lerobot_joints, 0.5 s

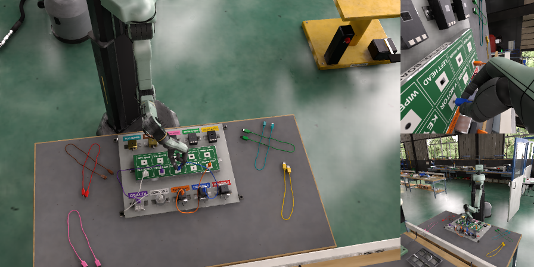R joints 38 9 118 35 -88 -94, 568 -235 872, 49 -43 -76, 60 79 -6, 0, tips 17 43 149, 23 69 151, 8 54 75, -13 51 67. Torso joints 573. Base. Camera 1108 -893 2754, -27 40 -87, 74 67 8
{"j1.pos": 37.9, "j2.pos": 8.9, "j3.pos": 118.0, "j4.pos": 34.9, "j5.pos": -88.4, "j6.pos": -94.3, "grip.pos": 0, "thumb_x.pos": 17.0, "thumb_y.pos": 42.8, "thumb_z.pos": 148.8, "index_x.pos": 23.5, "index_y.pos": 69.1, "index_z.pos": 150.6, "middle_x.pos": 8.3, "middle_y.pos": 54.0, "middle_z.pos": 75.5, "ring_x.pos": -13.3, "ring_y.pos": 51.4, "ring_z.pos": 67.2, "t1.pos": 572.7, "forward.pos": 0.0, "left.pos": 0.0, "turn_left.pos": 0.0}

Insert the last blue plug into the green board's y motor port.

{"j1.pos": 38.2, "j2.pos": 8.9, "j3.pos": 117.0, "j4.pos": 34.7, "j5.pos": -88.0, "j6.pos": -94.9, "grip.pos": 0, "thumb_x.pos": 22.0, "thumb_y.pos": 67.8, "thumb_z.pos": 139.8, "index_x.pos": 26.5, "index_y.pos": 45.1, "index_z.pos": 140.6, "middle_x.pos": 8.2, "middle_y.pos": 53.4, "middle_z.pos": 75.9, "ring_x.pos": -13.3, "ring_y.pos": 50.6, "ring_z.pos": 67.7, "t1.pos": 572.5, "forward.pos": 0.1, "left.pos": 0.0, "turn_left.pos": 0.0}
